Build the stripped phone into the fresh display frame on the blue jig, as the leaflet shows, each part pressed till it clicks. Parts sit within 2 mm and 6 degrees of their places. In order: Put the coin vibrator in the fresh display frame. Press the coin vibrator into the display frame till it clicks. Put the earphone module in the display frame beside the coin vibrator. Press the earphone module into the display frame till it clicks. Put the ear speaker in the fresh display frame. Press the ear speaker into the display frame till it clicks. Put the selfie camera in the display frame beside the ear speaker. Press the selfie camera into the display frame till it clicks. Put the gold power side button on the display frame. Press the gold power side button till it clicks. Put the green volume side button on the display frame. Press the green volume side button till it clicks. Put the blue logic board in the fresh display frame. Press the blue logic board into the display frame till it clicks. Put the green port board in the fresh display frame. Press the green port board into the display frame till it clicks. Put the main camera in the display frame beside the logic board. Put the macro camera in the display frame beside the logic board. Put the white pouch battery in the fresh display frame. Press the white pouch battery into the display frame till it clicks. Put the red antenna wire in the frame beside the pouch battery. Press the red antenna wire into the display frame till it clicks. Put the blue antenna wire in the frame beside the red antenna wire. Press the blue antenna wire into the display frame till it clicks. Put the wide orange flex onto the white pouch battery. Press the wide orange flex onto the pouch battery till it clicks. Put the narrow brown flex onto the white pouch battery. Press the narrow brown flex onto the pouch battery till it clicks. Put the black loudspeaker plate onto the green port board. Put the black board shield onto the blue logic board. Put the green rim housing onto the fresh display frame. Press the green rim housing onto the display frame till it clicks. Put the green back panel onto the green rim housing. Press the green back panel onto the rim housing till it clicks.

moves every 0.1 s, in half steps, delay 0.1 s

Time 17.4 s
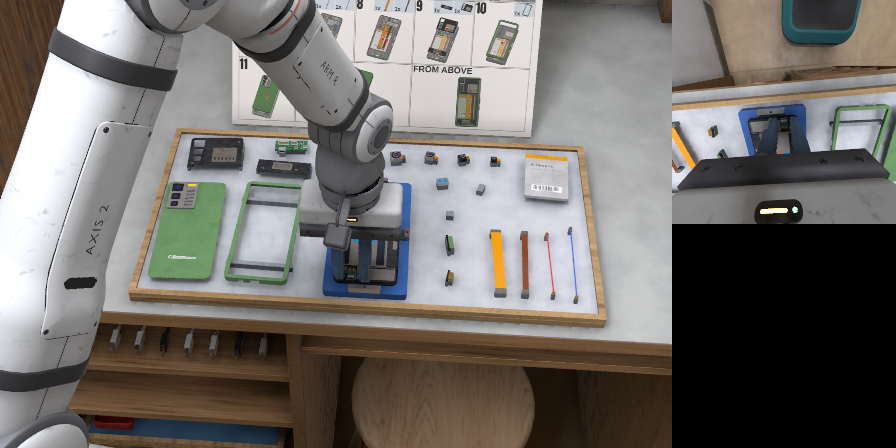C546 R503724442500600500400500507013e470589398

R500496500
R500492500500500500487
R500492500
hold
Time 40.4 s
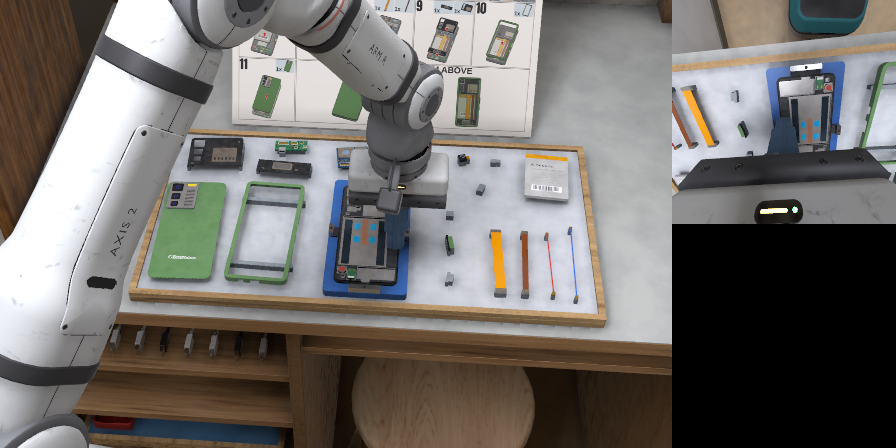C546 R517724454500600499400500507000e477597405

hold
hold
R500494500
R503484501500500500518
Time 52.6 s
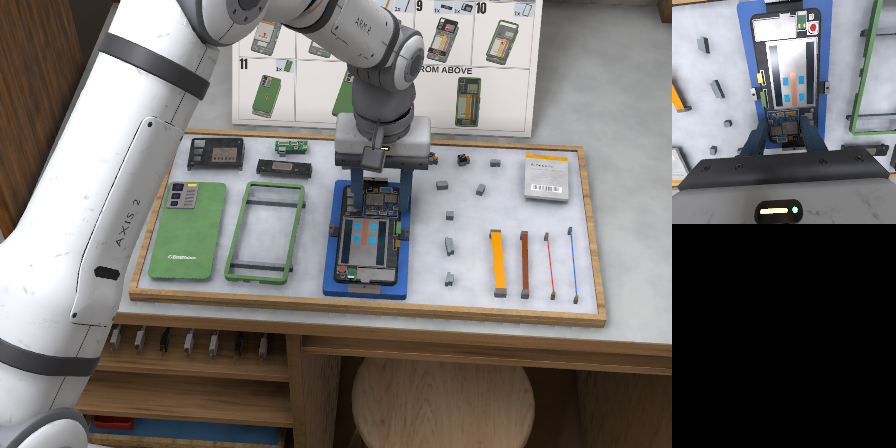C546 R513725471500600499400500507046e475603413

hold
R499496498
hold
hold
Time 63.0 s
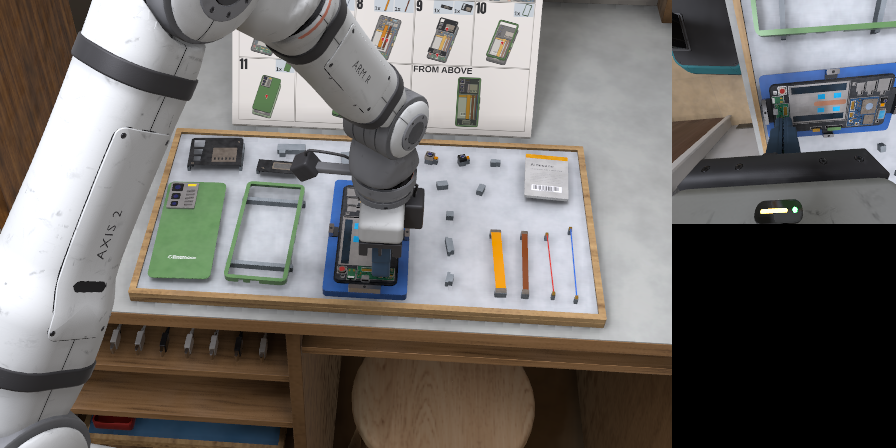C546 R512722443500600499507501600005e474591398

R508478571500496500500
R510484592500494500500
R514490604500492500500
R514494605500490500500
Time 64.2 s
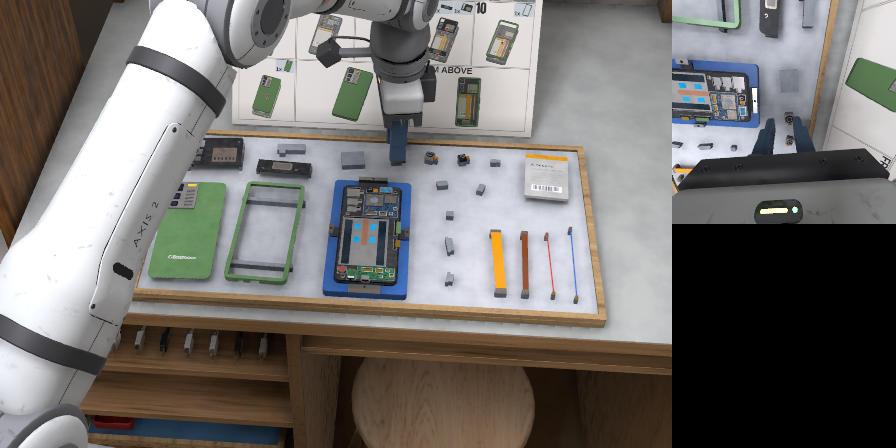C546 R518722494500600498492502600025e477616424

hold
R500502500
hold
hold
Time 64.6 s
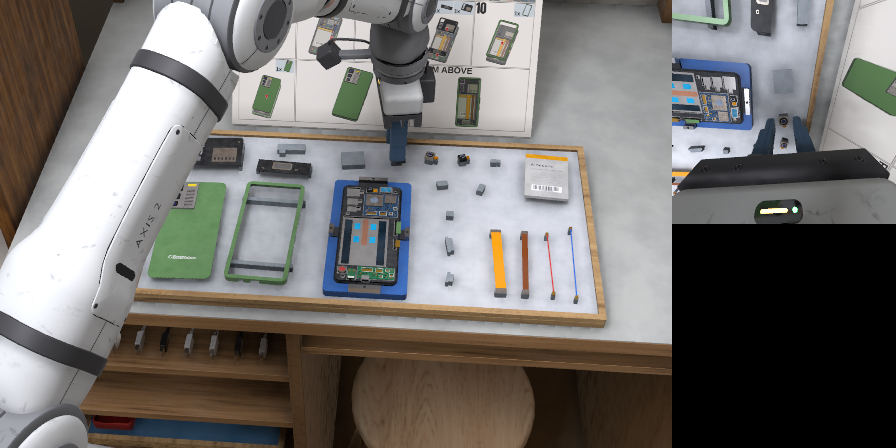C546 R518723495500600499491501600025e477618425

R502506499500498500500
R502512499
R500514500
R500508500
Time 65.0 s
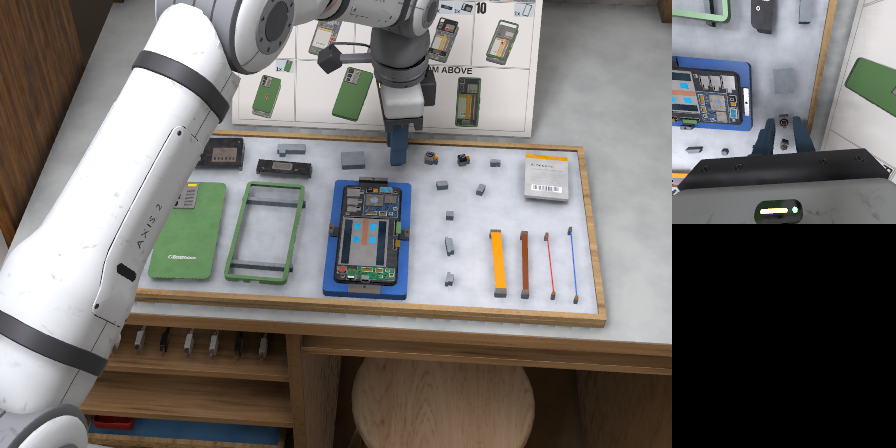C546 R518725495500600499490501600025e478619426

hold
hold
R500500500500500500475
hold
hold
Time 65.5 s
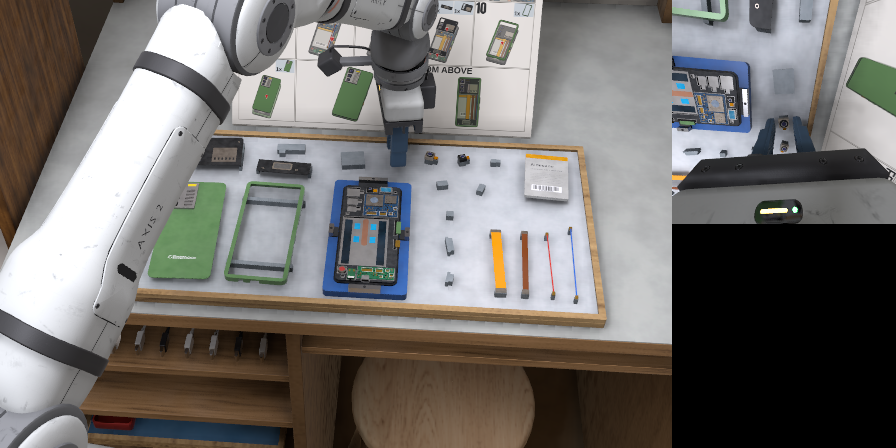C546 R518726495500600499490501600021e478619426

hold
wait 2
R499496498
R499488498
R496480495500502500500
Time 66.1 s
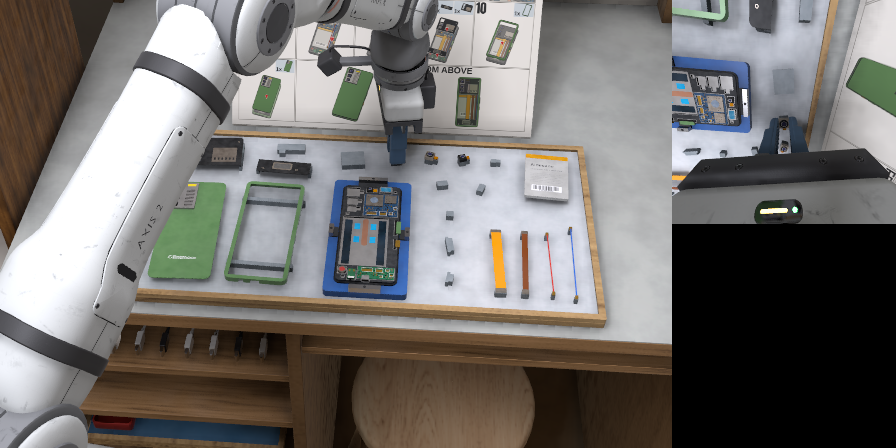C546 R518726495500600499490501600014e478619426

R489474485500504500500
R475474469500506500500
R463480453500510500500
R455488444500512500500
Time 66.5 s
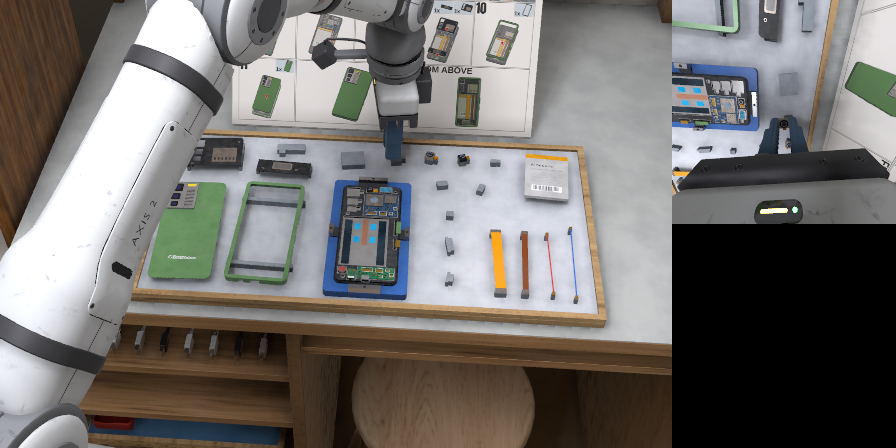C546 R516721492500600499493501600014e476614423

R454498442500514500500
R459504448498514501500
R469510459499512503500
R478512475499508503500
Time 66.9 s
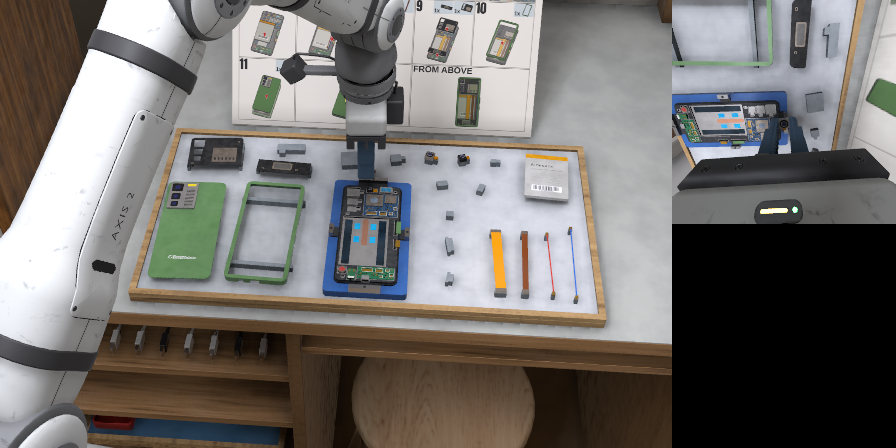C546 R507720481500600499502501600014e471604417

R489512485500506500500
R495508494
hold
hold
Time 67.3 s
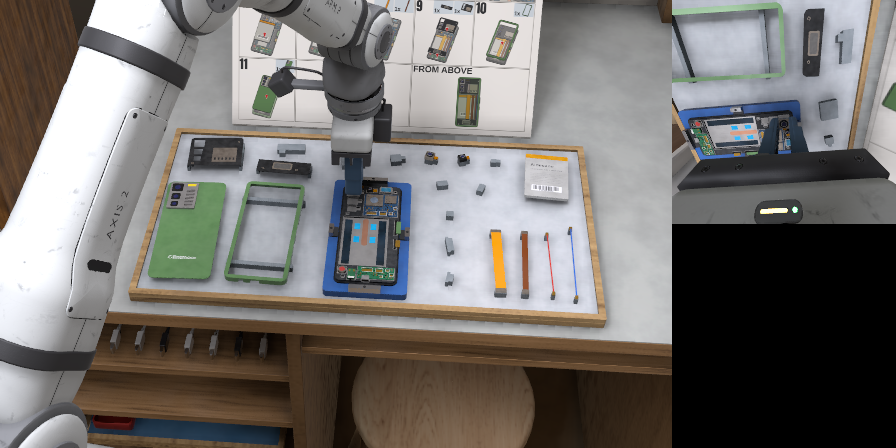C546 R504722477500600499507501600014e470602416

hold
R500504500
R500510500
R500510500
R500510500
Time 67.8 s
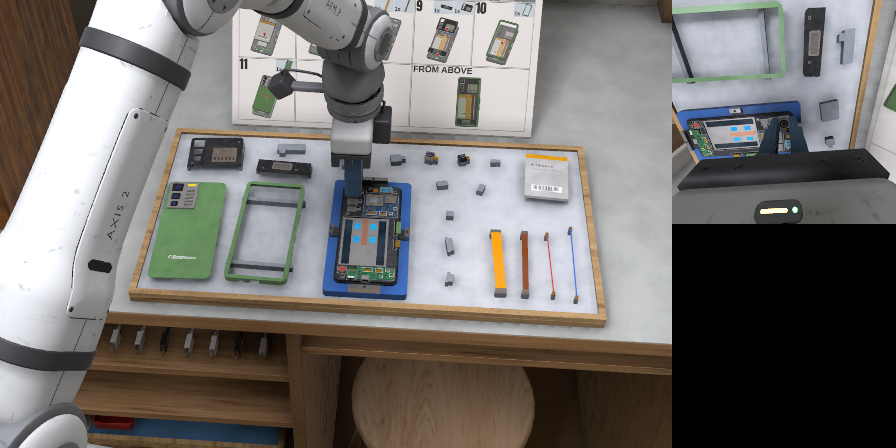C546 R504723477500600499507501600014e470603416

R500510500
R500514500
hold
hold
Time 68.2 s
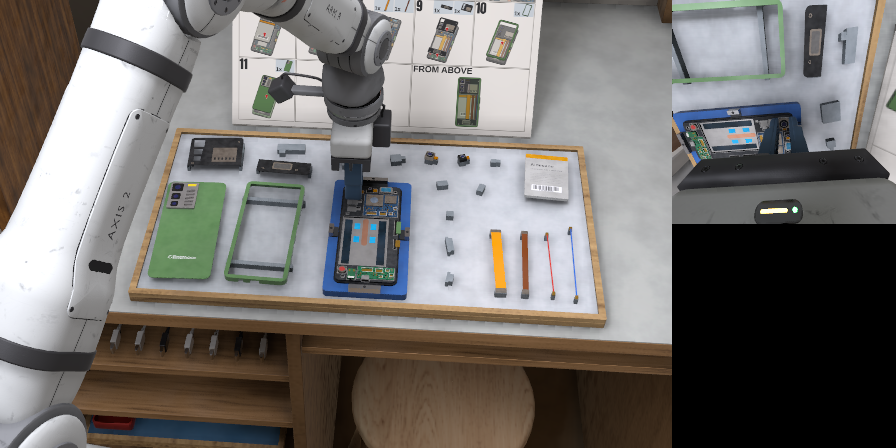C546 R504725477500600499507501600014e471603417

R500508500
R500502500500500500510
R500500500500500500505
hold
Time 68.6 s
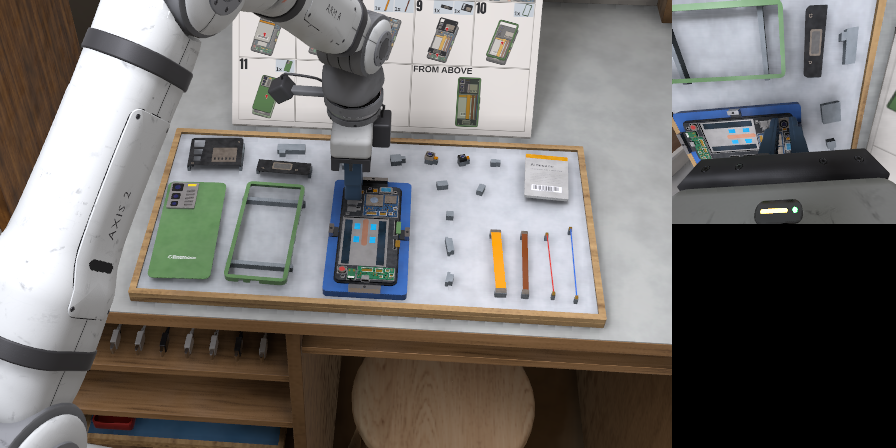C546 R504725477500600499507501600014e470603417

hold
R500500500
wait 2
R500490500
R503478501
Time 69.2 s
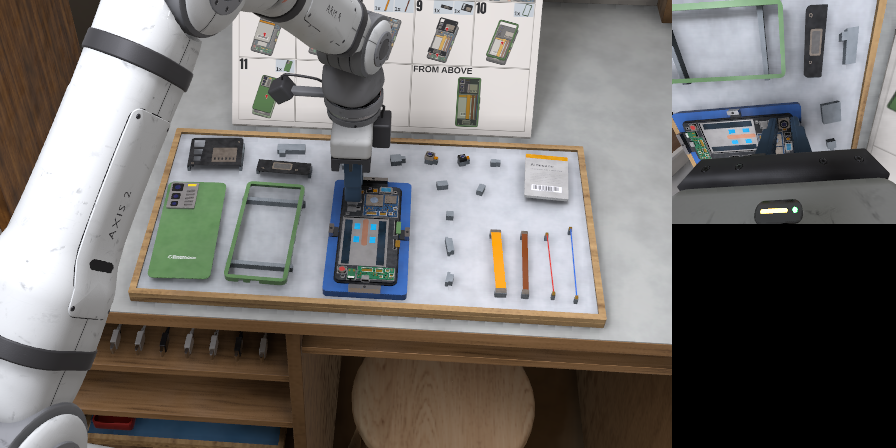C546 R504725477500600499507501600019e470603417

R517472508500496500500
R536476517500490500500
R561484528500484500500
R580488536500480500500
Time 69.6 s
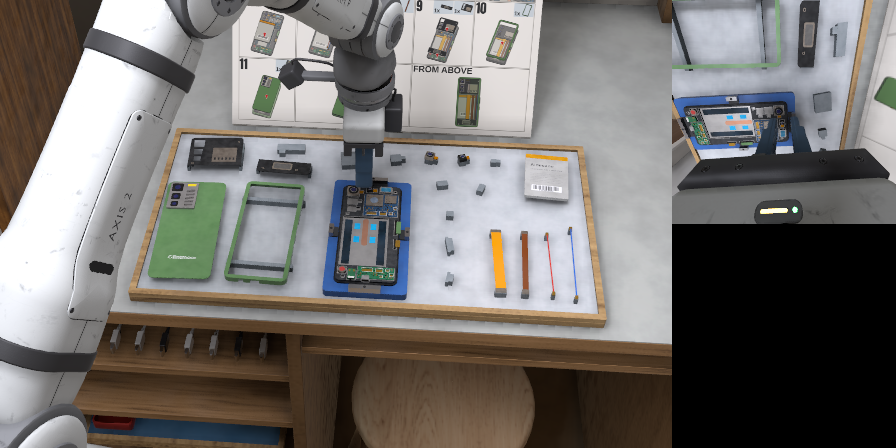C546 R509720480500600499502501600019e471603416

R591494540500476500500
R593500542500472500500
R588506539500472500500
R580510536502474499500
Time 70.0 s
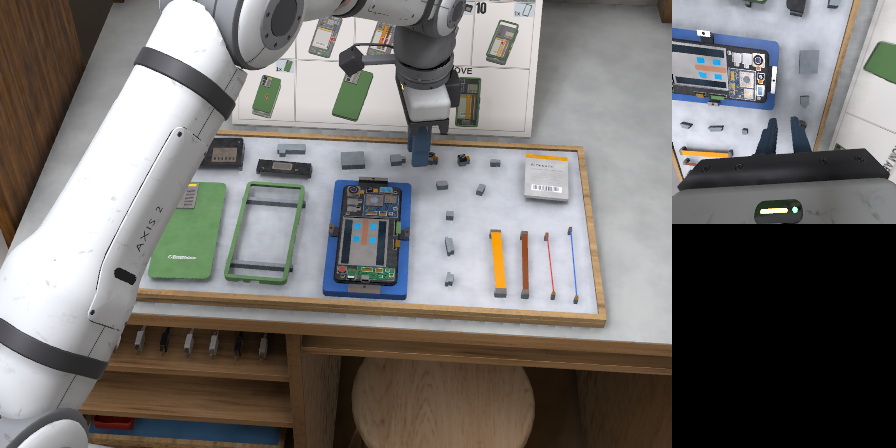C546 R527719488499600499484501599019e480613420

R564514530502478499500
R549518522500484500500
R530516513500488500500
R514514507
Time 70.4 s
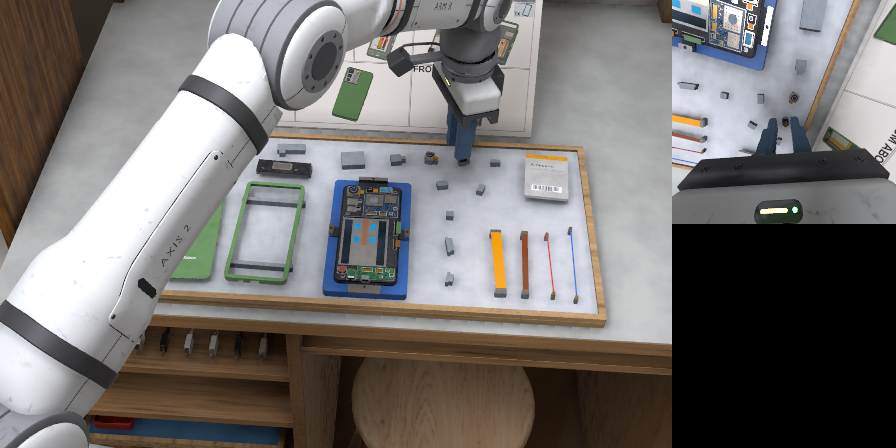C546 R540722494499600499471501596019e488627424

R503506503501496497500
hold
hold
hold
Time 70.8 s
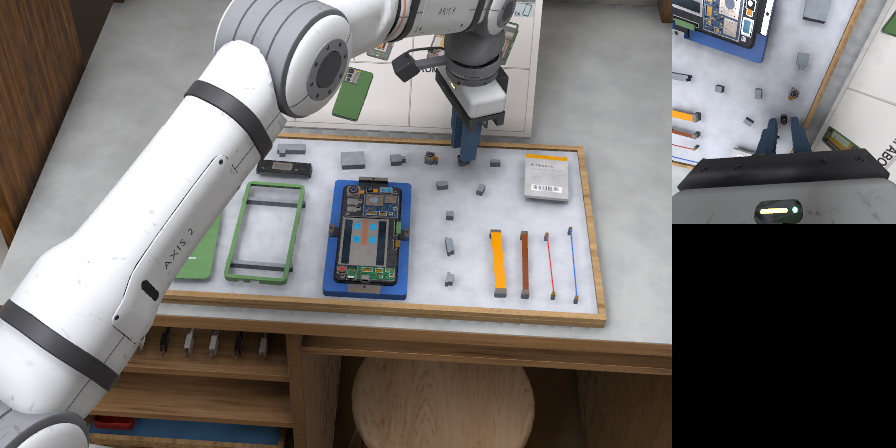C546 R540723494500600499468501595019e489630425

R499506498500504500500
R499512498500506500500
R500514500
R500510500500502500500
hold
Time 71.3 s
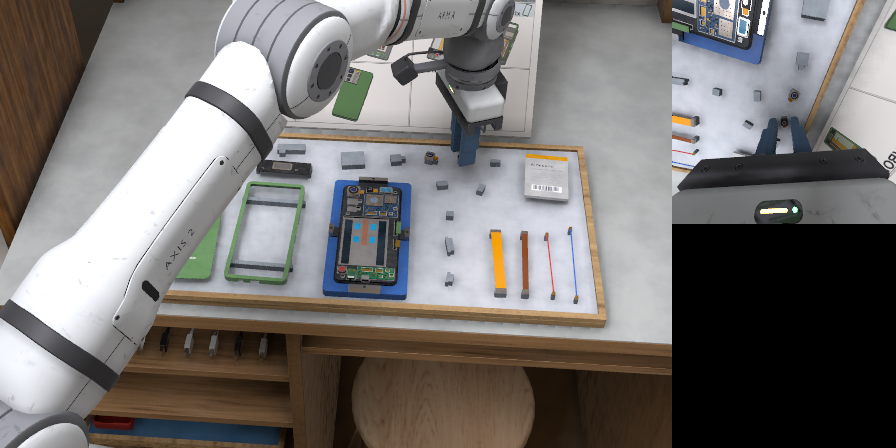C546 R540725494500600499470501596019e489630425

hold
hold
R500500500500500500481
hold
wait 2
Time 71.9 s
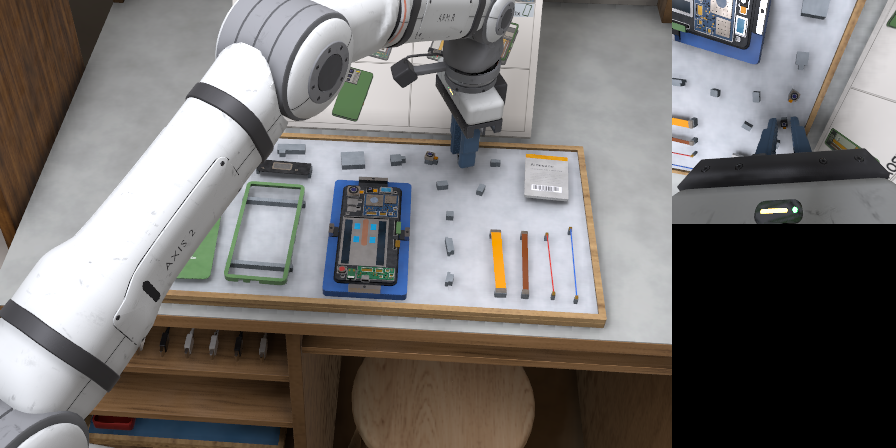C546 R540726494500600499471501596018e489631425

hold
hold
R500494500
R500488500
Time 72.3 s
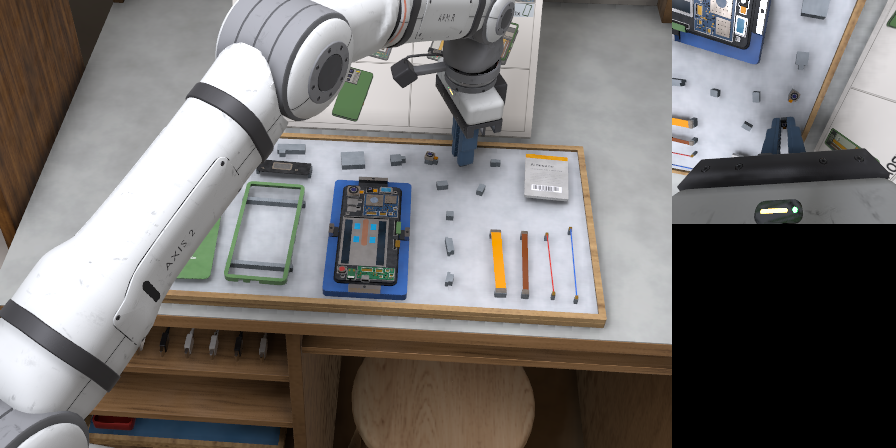C546 R540726494500600499471501596009e489631425

R491478495500502500500
R477472482500506500500
R453468468500512500500
R429474453500516500500
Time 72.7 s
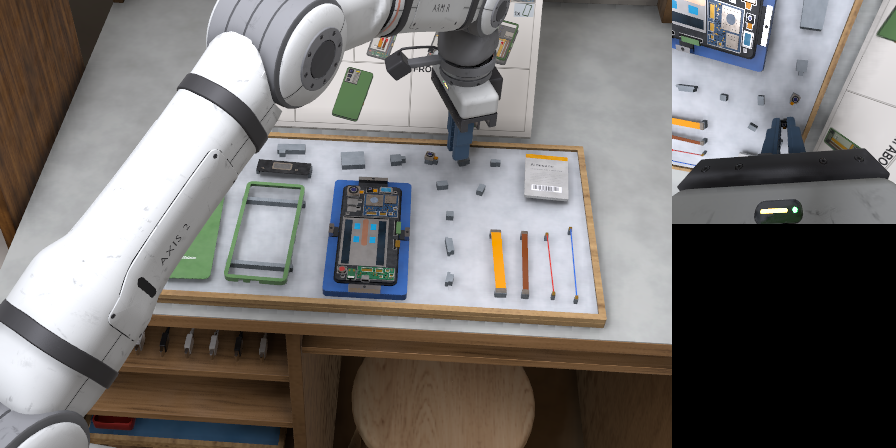C546 R537722492500600499474501596009e488626424

R413482443500520500500
R406492437501524502500
R409498440499526503500
R413504443498526501500
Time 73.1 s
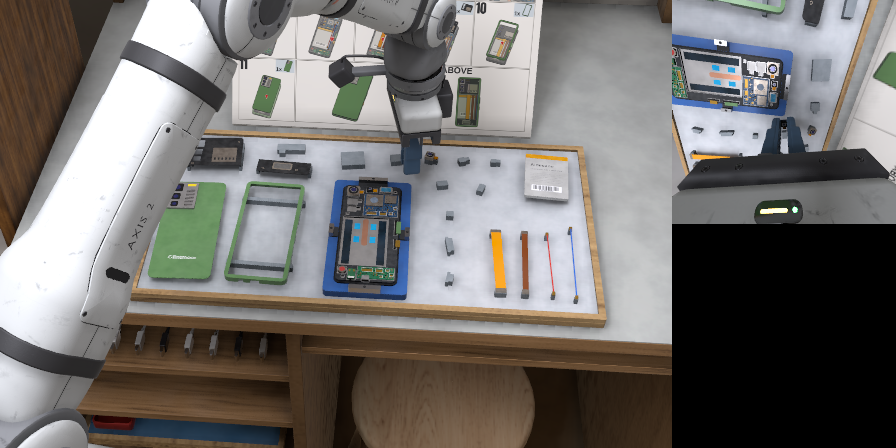C546 R520719480500600500488500599009e478608417

R425510450498522501500
R438514460500518500500
R460516474500514500500
R478514486498510501500
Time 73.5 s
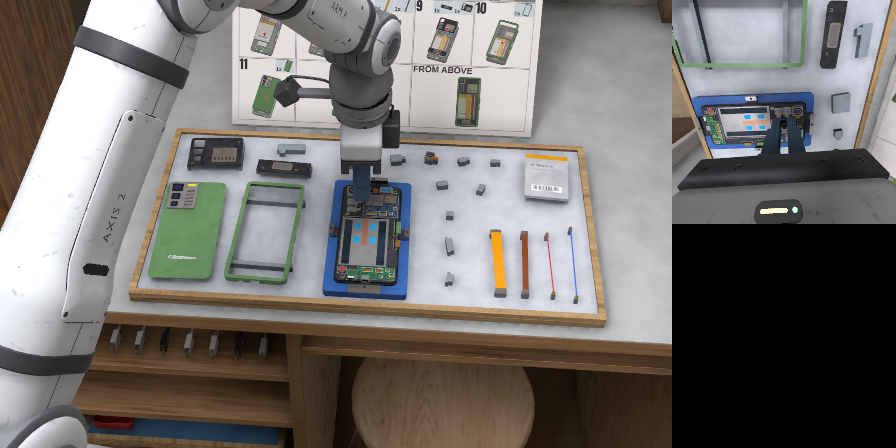C546 R506721471500600500504500600009e471599412

R490510493499506503500
hold
hold
hold
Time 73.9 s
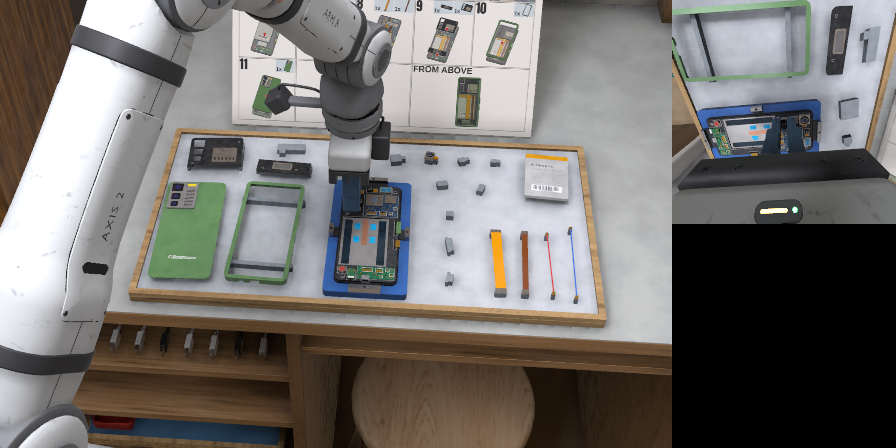C546 R504722470499600499507501600009e470599412

hold
R500504500
R500508500
R500510500
R500510500
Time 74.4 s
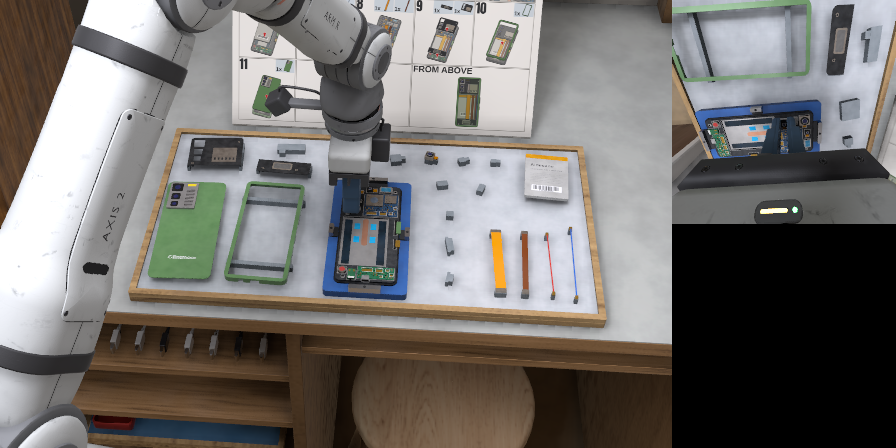C546 R504724470499600499507501600009e470599412

R500512500
R500514500
R500514500
R500512500500500500500
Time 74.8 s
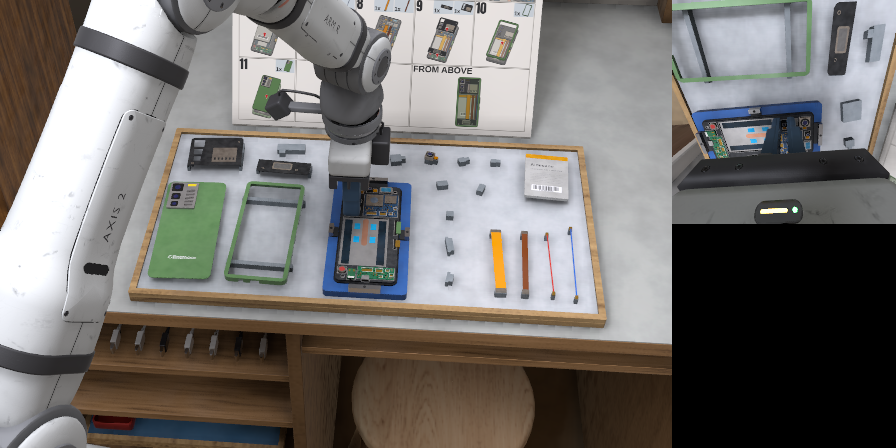C546 R504725470500600499507501600009e470600413

R500506500
R500500500500500500510
R500500500500500500505
hold
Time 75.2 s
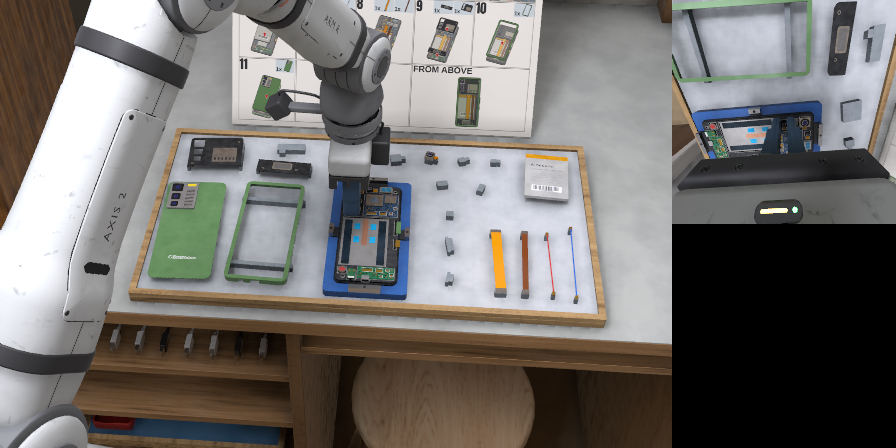C546 R504725470500600500507501600011e470600413

hold
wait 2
R500488500
R501478502500498500508
R508474507500490500500
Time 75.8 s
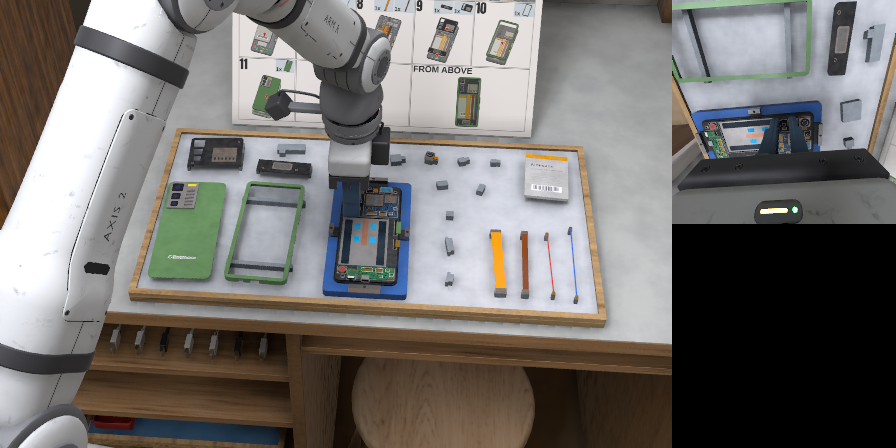C546 R504724470500600500507500600014e470599413

R515480515500480500500
R529486524500468500500
R538490536500460500500
R542492540500448500500
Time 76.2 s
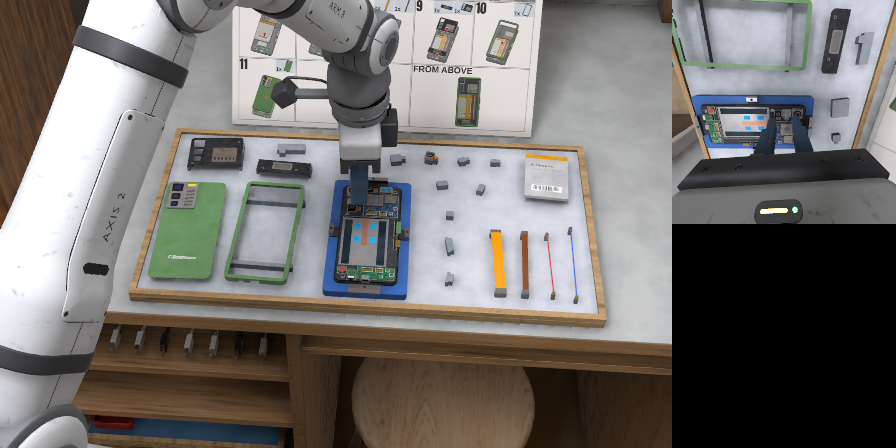C546 R507720473500600500494500600022e471599412

R543496542500440500500
R545498541500436500500
R546500543500434500500
R546502543500434500500
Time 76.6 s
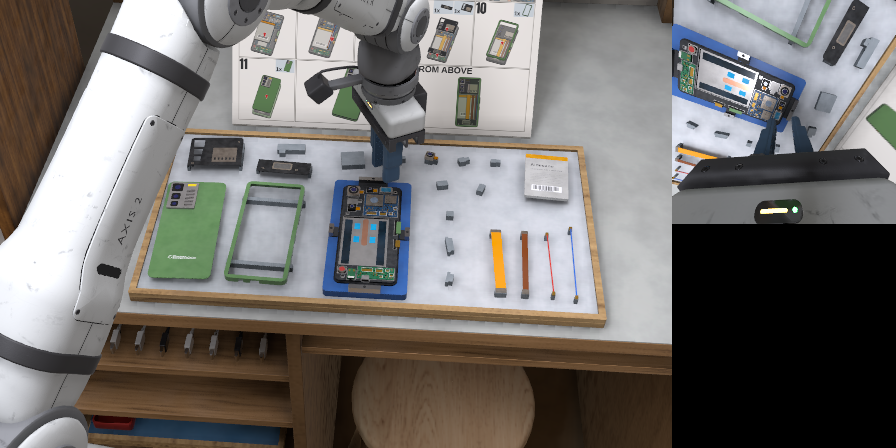C546 R515719481499600499455500589022e475606417

R543506542500434500500
R541508538502438499500
R538512536502444499500
R530512528502454499500
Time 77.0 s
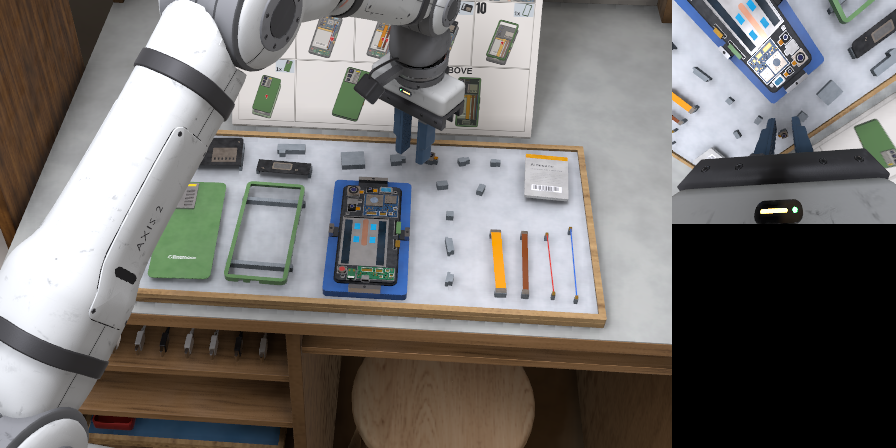C546 R524720490499600499420500560022e480616422

R522514521499464498500
R514512511499476498500
R505510506500484500500
hold
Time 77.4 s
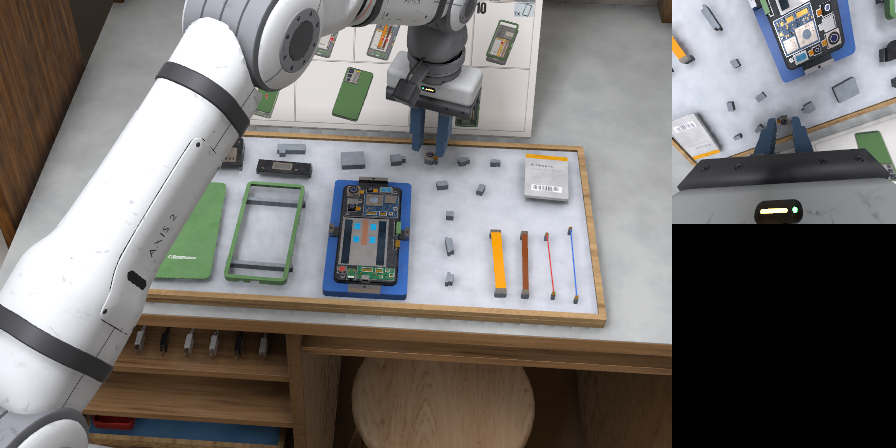C546 R529723495500600499407500536022e483623425

R500500500502496499500
hold
R499498498500500500500
hold
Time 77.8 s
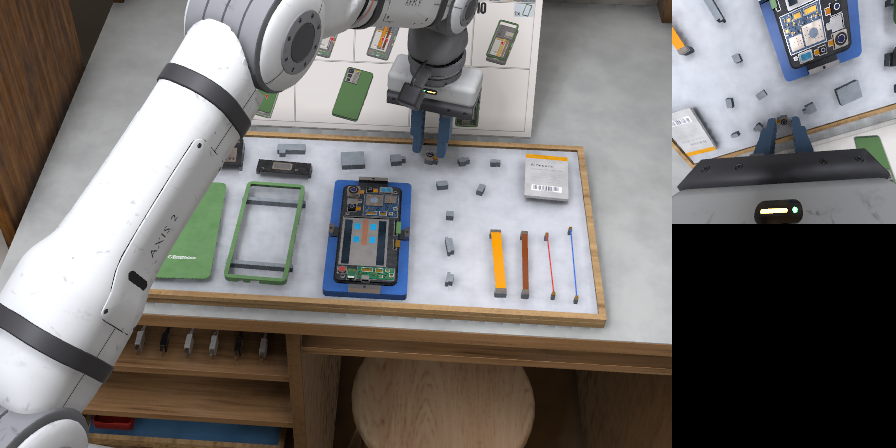C546 R529723495500600500405500532022e483623425

hold
R500508500500502500500
R500514500
R500514500500502500500
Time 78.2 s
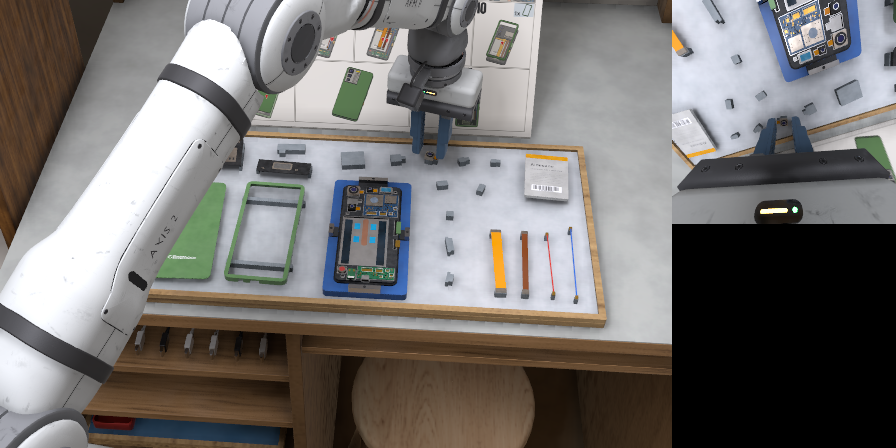C546 R529724495499600499406500533022e483623425

R500508500
hold
hold
R500498500500500500478
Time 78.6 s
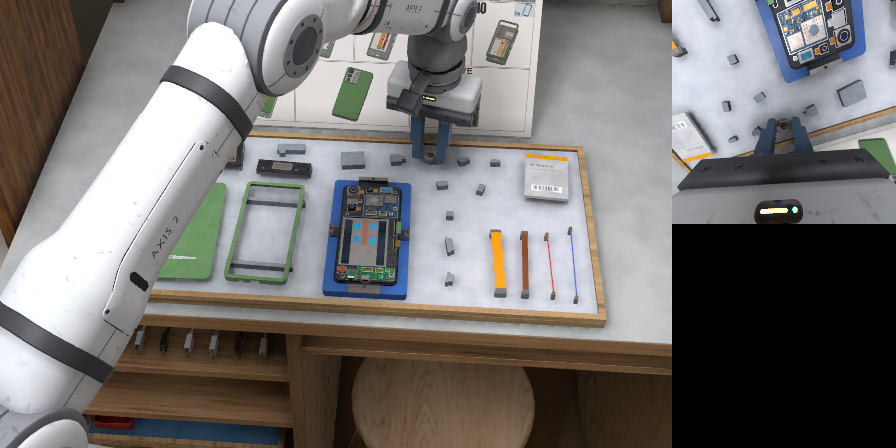C546 R529726495500600499406500534022e484625426

hold
hold
R502500499
hold
hold
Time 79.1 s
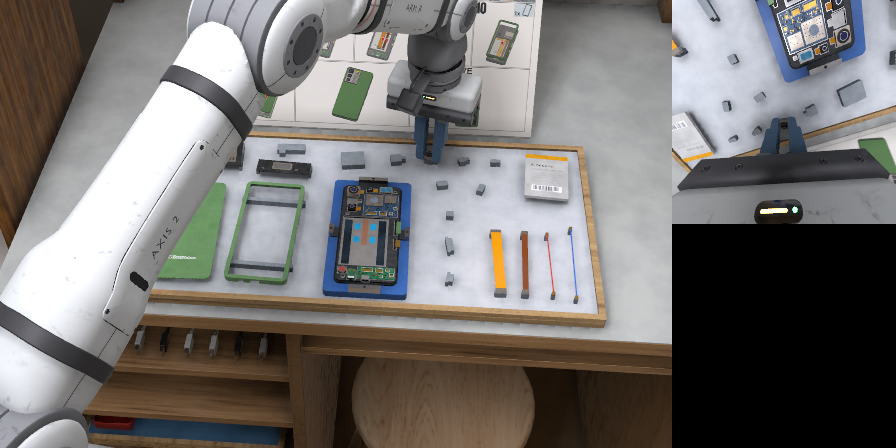C546 R529726495500600499406500534011e484625426

R500498500
R500492500
R497484499
R489476490500498500500
R476472480500494500500
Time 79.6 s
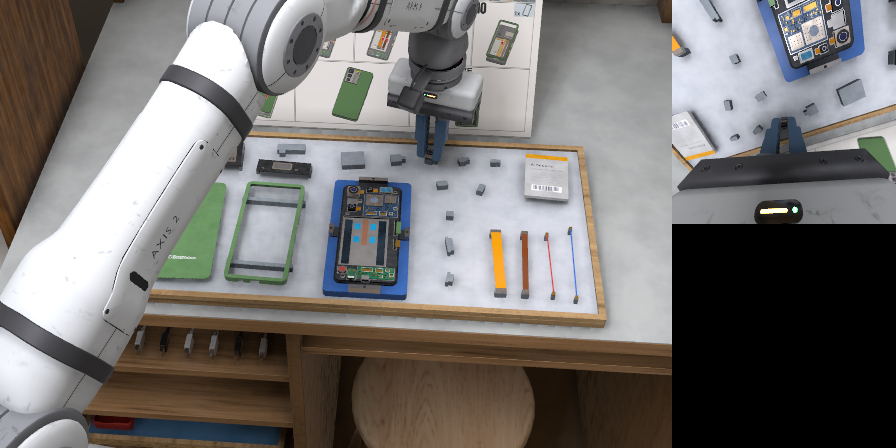C546 R530724495500600499406500534011e483624425

R458476464500488500500
R443482451500486500500
R435488444500484500500
R434494442500480500500
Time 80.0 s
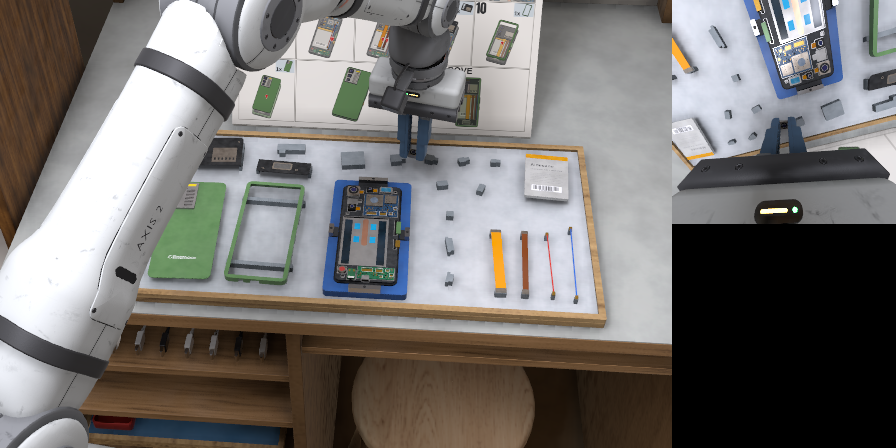C546 R522720488500600500404500527011e479613421

R436502445498480501500
R443506451498482501500
R453510460498486501500
R465512470500488500500
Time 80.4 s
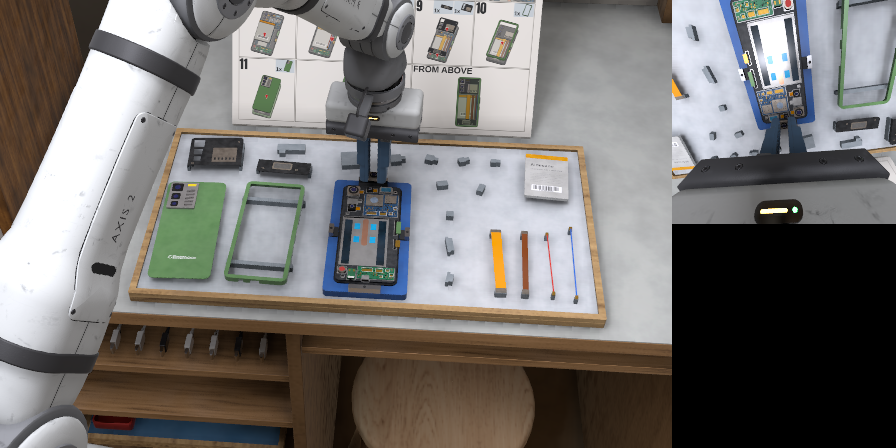C546 R509720477500600500401500514011e472602415

R478514481501492502500
R490512492501494502500
hold
R499502498
